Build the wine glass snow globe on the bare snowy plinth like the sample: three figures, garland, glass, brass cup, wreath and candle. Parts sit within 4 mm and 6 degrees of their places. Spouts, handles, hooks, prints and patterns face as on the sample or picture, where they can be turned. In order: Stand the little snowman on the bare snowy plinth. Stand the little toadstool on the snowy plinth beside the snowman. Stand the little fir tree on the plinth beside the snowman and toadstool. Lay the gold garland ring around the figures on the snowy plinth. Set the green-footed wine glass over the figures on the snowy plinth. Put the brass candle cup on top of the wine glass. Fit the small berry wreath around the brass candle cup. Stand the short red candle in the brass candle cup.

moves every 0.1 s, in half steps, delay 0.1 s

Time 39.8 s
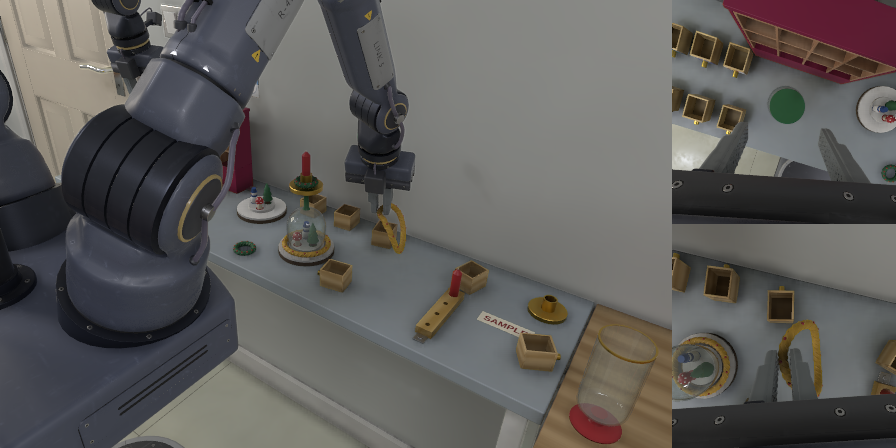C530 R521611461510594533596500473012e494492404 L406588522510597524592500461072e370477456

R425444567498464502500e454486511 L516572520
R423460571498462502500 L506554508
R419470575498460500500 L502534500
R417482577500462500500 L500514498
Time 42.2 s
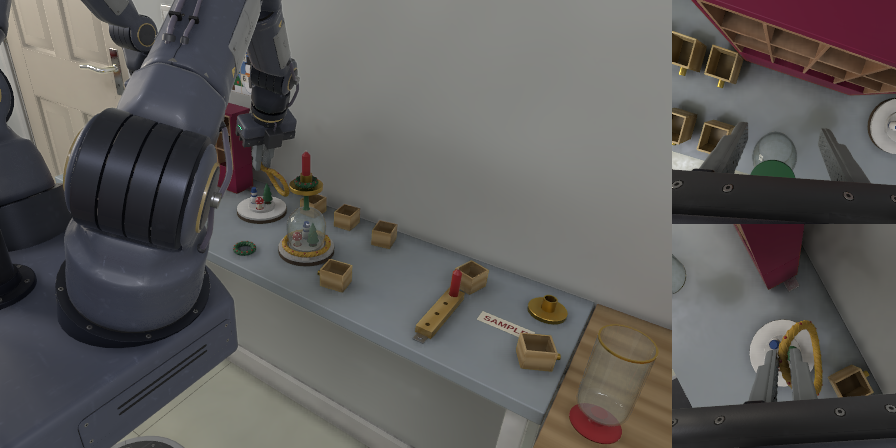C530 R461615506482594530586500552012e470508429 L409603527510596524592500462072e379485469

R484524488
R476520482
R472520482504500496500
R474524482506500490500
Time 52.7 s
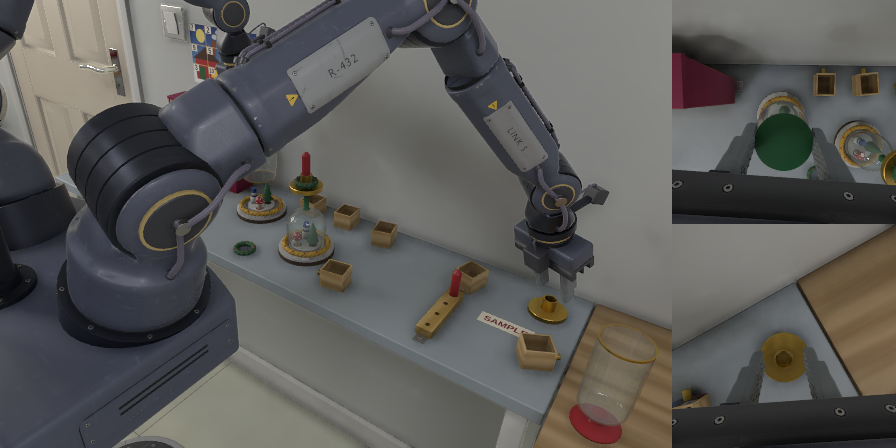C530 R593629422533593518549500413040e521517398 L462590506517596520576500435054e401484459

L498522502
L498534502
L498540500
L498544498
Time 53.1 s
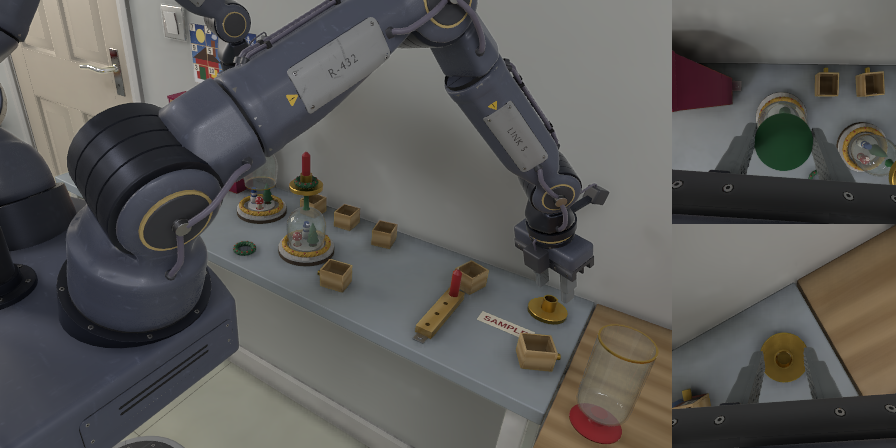C530 R593629422533593518549500413040e521517398 L462597506517596520576500435054e405486461

L498540500
L496532500
L496522500
L498508500
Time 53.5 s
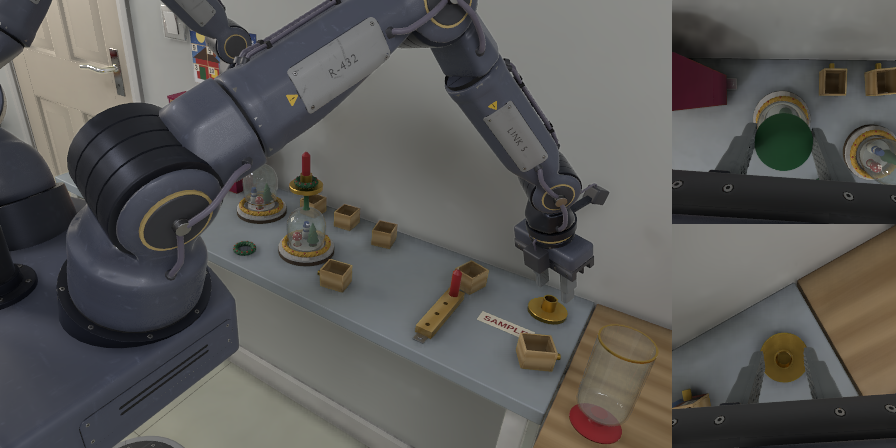C530 R593629422533593518549500413040e521517398 L462604506517596520576500435054e408489463

hold
L498498498
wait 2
L498502500
L498506500
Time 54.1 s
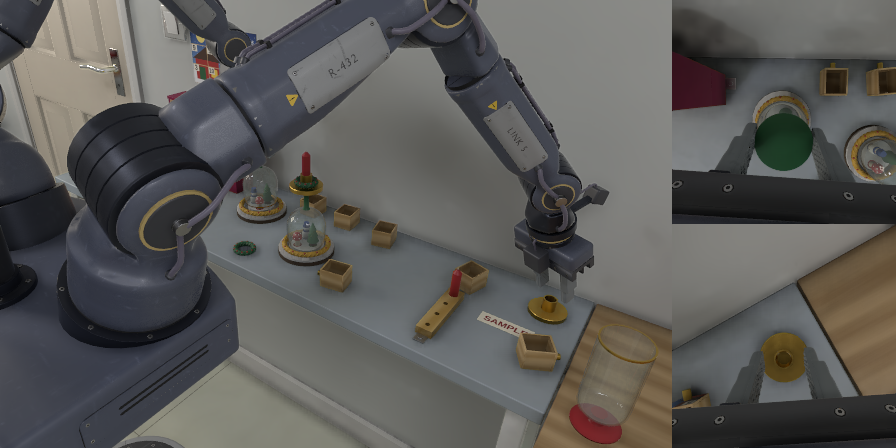C530 R593629422533593518549500413040e521517398 L462604506517596520576500435054e409490463

L498508500
L498508498
L498508498
L498508500
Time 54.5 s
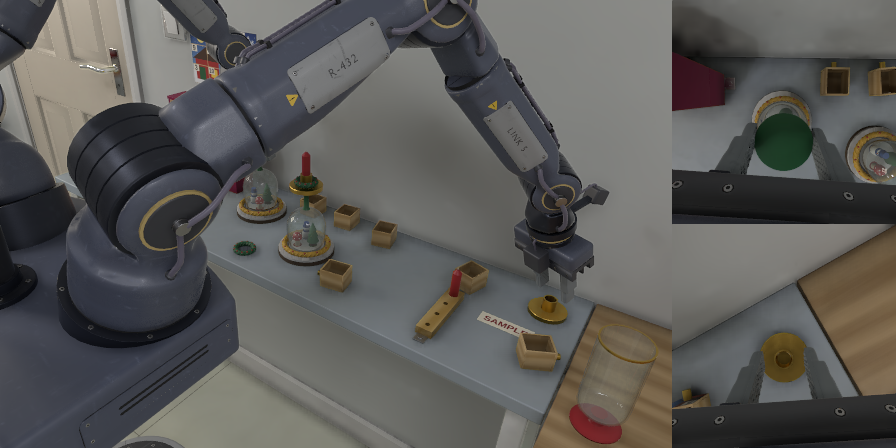C530 R593629422533593518549500413040e521517398 L462607506517596520576500435054e410491464

L498506500
L498504500
L498504498
hold
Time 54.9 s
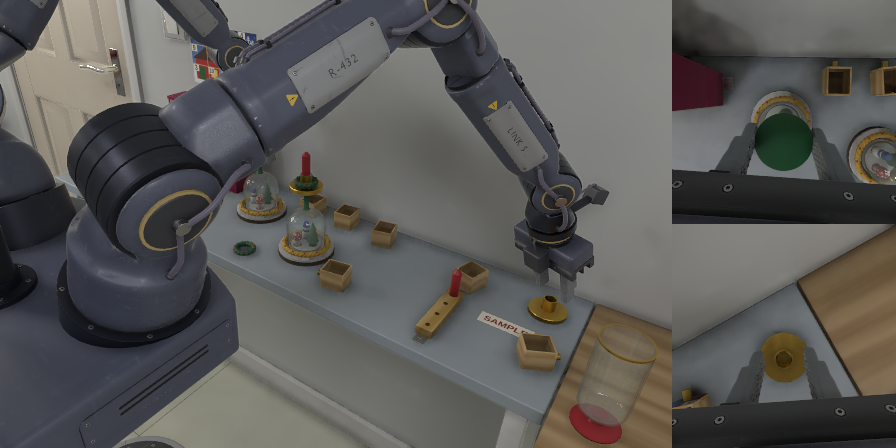C530 R593629422533593518549500413040e521517398 L462608506517596520576500435054e410492464

hold
R498506500500502500500
R498516502 L498500500500500500515
R498524500
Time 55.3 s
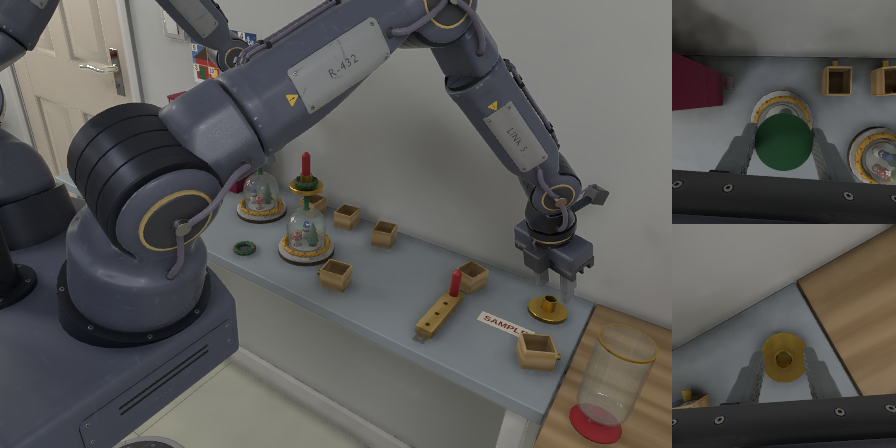C530 R593629422533593518549500413040e522517399 L462608506517596521576500435054e411492464

R498526500502500500500
R496522500
R498514500
R498506500
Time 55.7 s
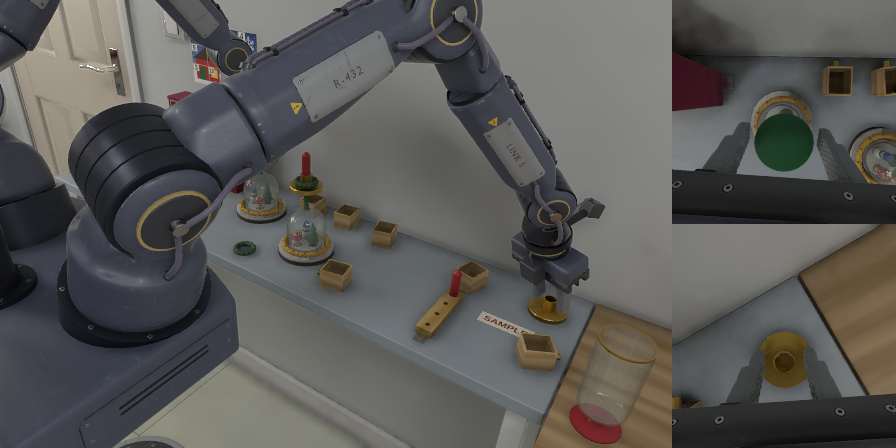C530 R593635422532593519549501413040e524522398 L462608506517596520576500435069e411492464

hold
hold
R498498500500500500479
hold
hold
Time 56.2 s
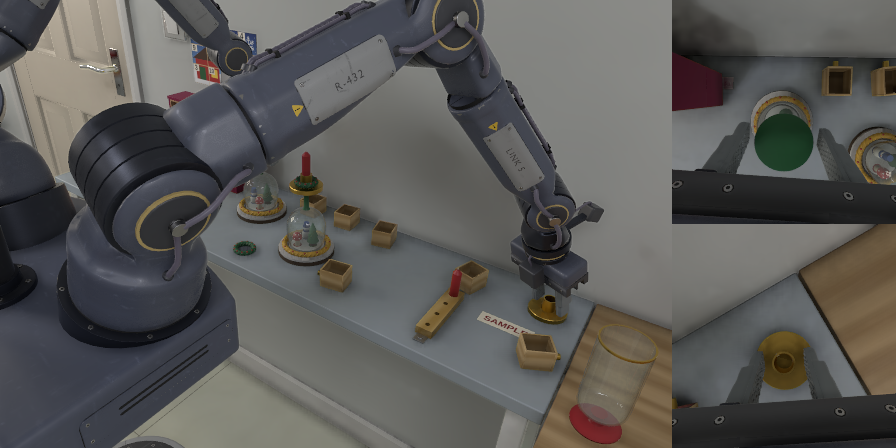C530 R593636422532593519549501413040e524522398 L462608506517596520576500435069e411492464

hold
hold
hold
R498496500500500500497 L498496498
R498486500 L498488498
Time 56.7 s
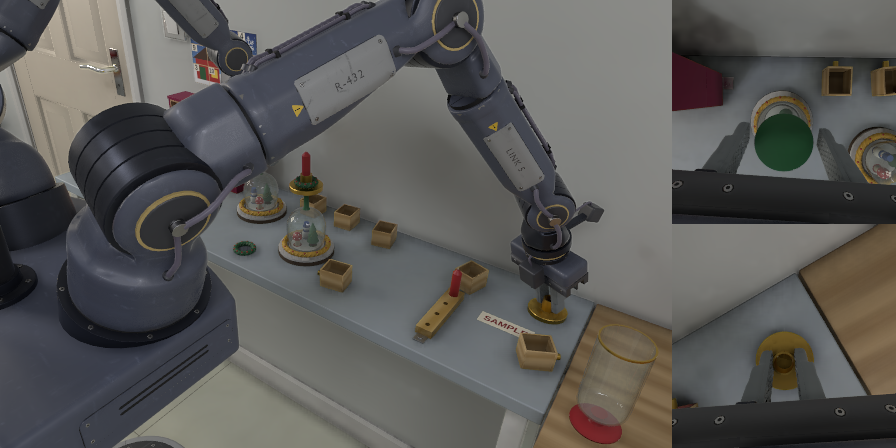C530 R593636422532593518549501413021e524522398 L462608506517596520576500435069e411492464

R494472502 L496476500
R476456514500494500500 L496458500
R456448528498490500500 L494446498500500500490
R433450545498488500500 L482452492500504500500
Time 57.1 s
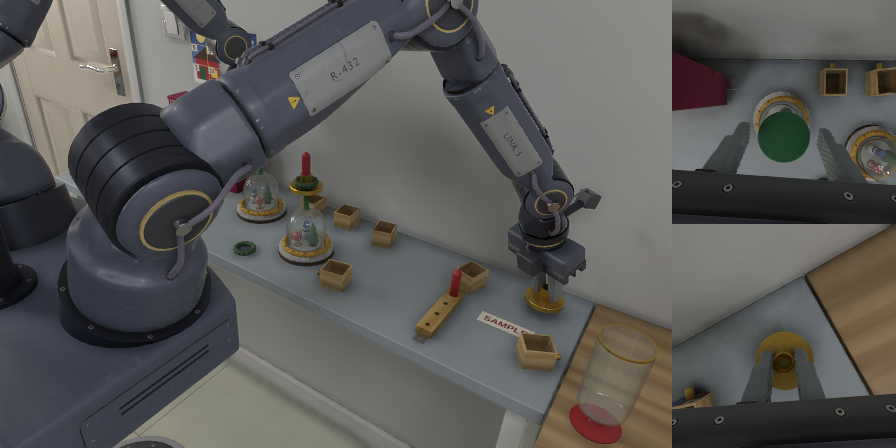C530 R588628425531593519552500415021e520515399 L462600506517596521576500435069e406488462

R417456555498484502500e446452531 L468470486502510498500
R409460563498482502500 L446494475502518498500
R409466561498484502500 L430514467502522496500
R409470561500484502500 L424534465502522496500
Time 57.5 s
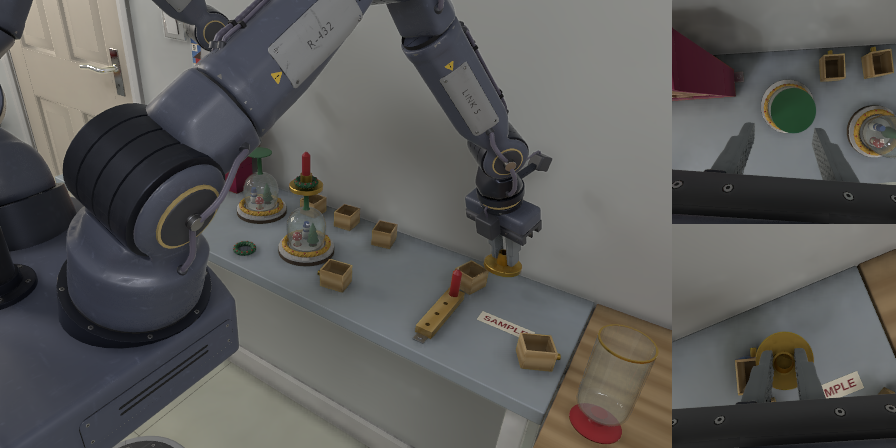C530 R570620438528594521562500421021e508505405 L452598501521596520568500427059e396483461

R407468563500482500500 L422548463502520496500
R409470561500482500500 L426556465502516498500
R409470563500482502500 L428558465502514498500
R409470563500482502500 L434558467502510498500
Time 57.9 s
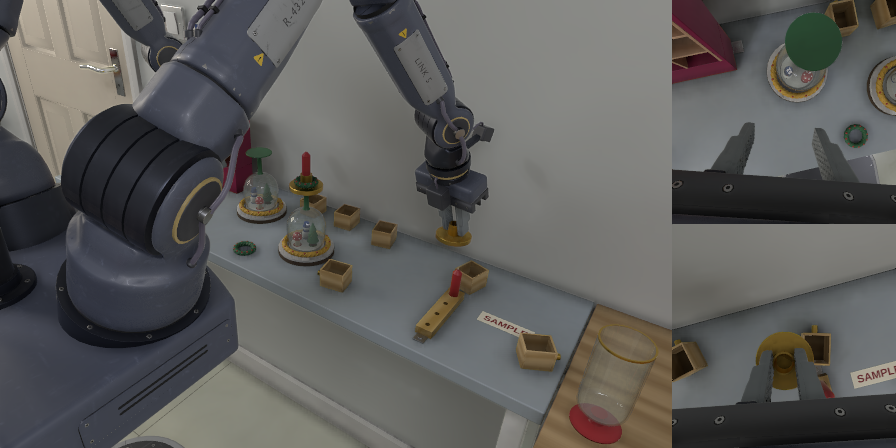C530 R550614451524594525572500430021e495497409 L436610493526595518558500418059e392484464

R411472561500482500500 L444554473502506498500
R409472559500482500500 L458542482
R407472561500482502500e430488523 L474526488
R407472561500482502500e430490523 L488512494
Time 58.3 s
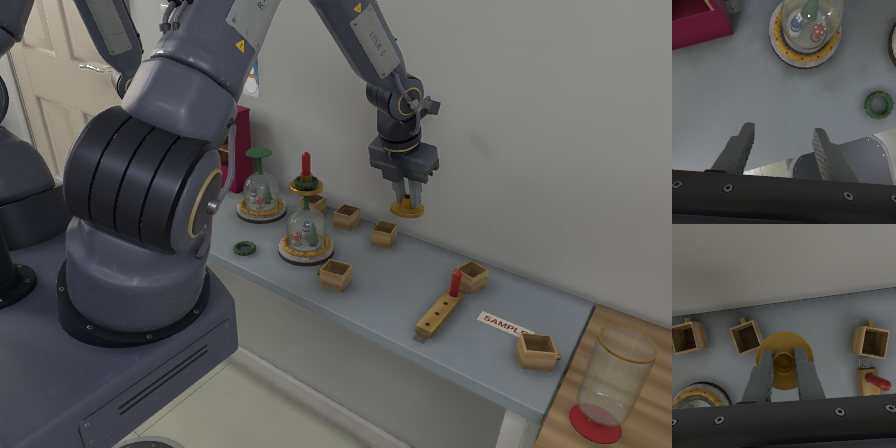C530 R533609463521594528579500439021e485494412 L427619490527594518556500417059e395487467

R409472561500482500500e434492517
R407472561500482500500
R407474559500484500500 L500498498
R405474561502482500500
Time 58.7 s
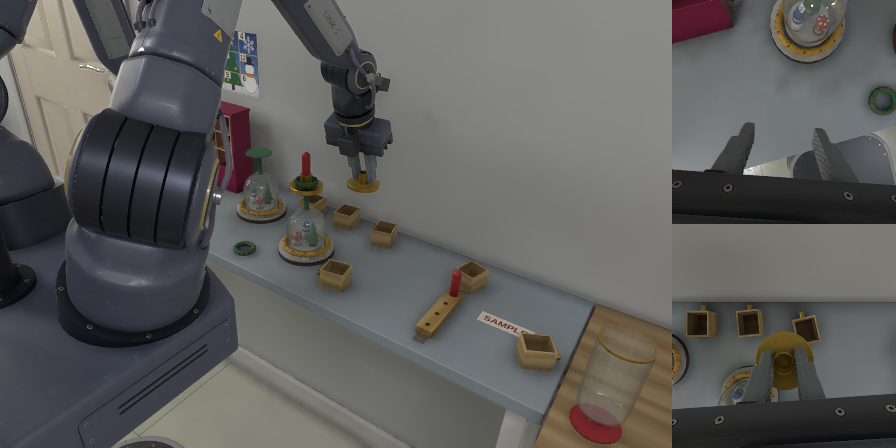C530 R511602478517594530587500451021e466492416 L426620489527595518556500417059e397488468

R405476559502482500500
R405478557502482500500
R403478557502482500500
R405476555502482500500
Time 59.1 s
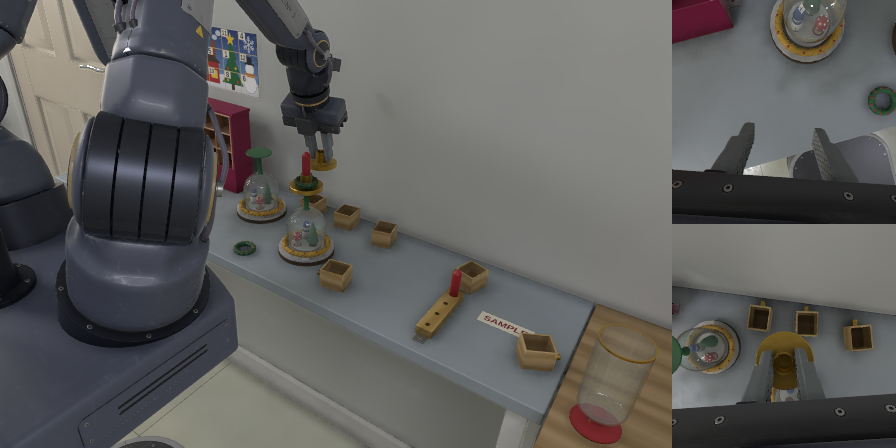C530 R490598490513594533593500464021e454492418 L426620489527595518556500417059e397488468

R403474555502482500500
R403474553502482500500e446514507
R407476551502484498500
R424486541502488498500
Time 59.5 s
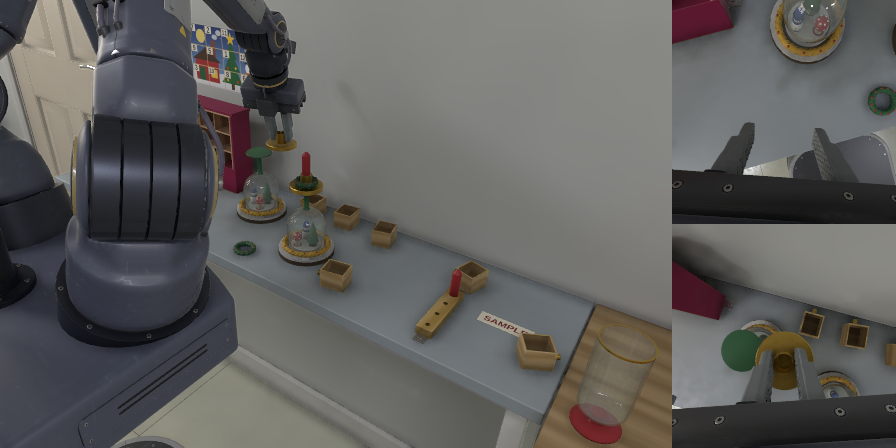C530 R469593502509593535597500476021e442495419 L426620489527595518556500417059e397488468

R446502527502494500500
R472518514
R488524504
R500516498
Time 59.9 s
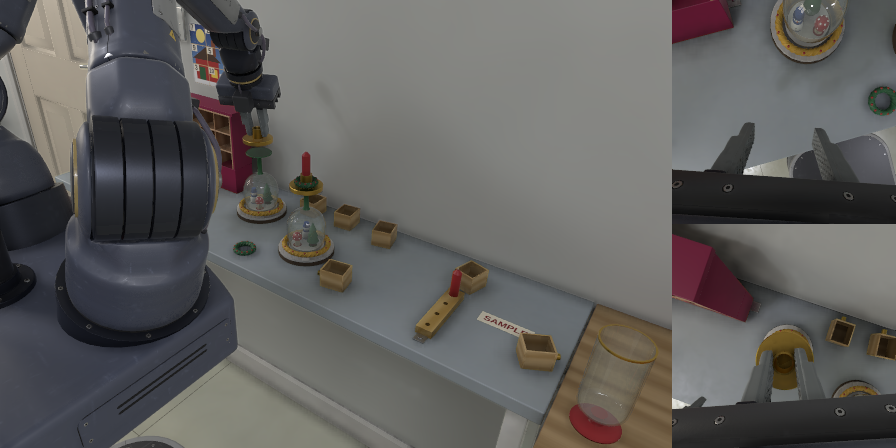C530 R461596506508593536598500478021e439499421 L426620489527595518556500417059e397488468

R502506496
hold
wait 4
R502498496 L502498496
hold
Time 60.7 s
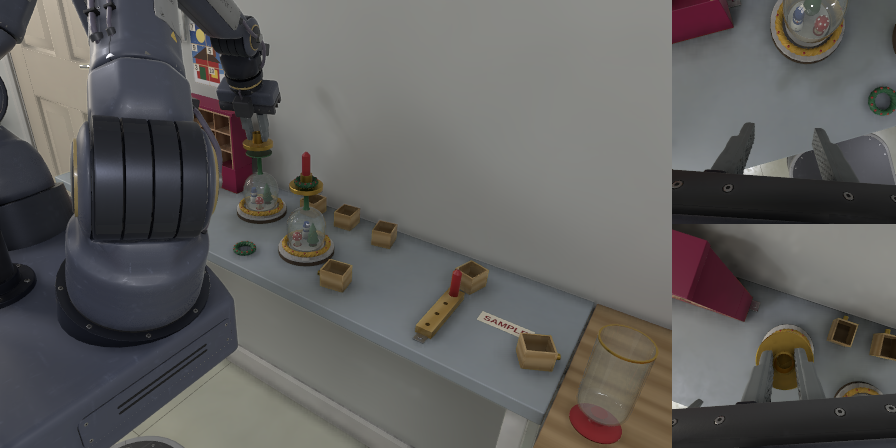C530 R461597506508593536598500478021e439499422 L426620489527595518556500417059e397488468

hold
hold
hold
R500502498502498500500
R500506498
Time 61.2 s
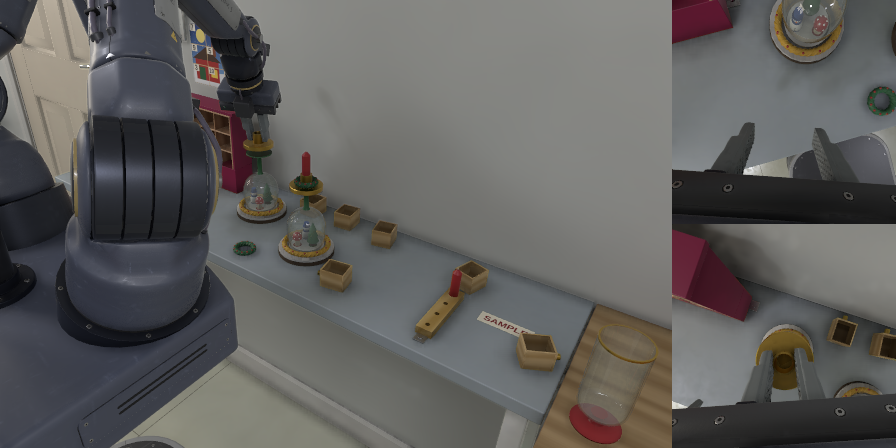C530 R462597506508593536598500479021e439499422 L427620489527595518556500417059e397488468

R500508498
R500508498
R500508498
R500510496
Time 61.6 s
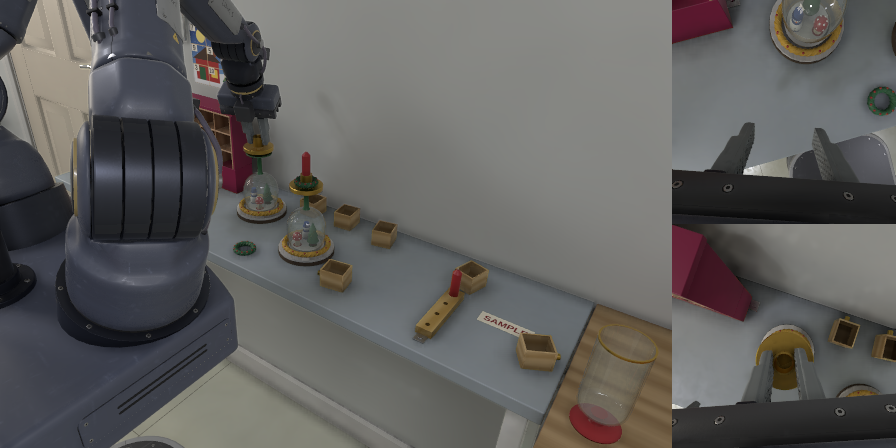C530 R462599506508593537598500479021e440500423 L427620489527595518556500417059e397488468

R500508496
R500506498
R500504498
R500504498
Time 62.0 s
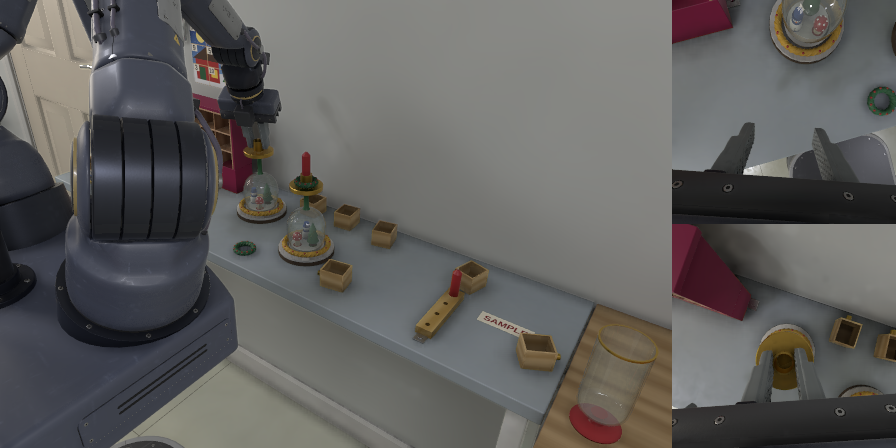C530 R462601506508593537598500479021e440501423 L427620489527595518556500417059e397488468

hold
hold
R502500498500500500515
hold
hold
